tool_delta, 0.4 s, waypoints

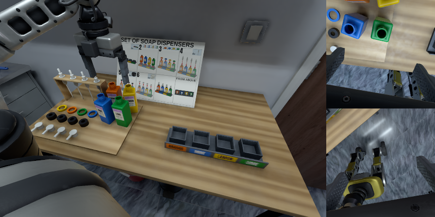R 331 26 5, 0 100 0, 80 0 -60, 110. L -170 222 397, 0 100 0, 95 0 -32, 110. Base. Head 37 42. Camera 470, 0 67 74, 100 0 0

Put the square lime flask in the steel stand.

R500500500 L505498520500500500460 B499500500 E499499
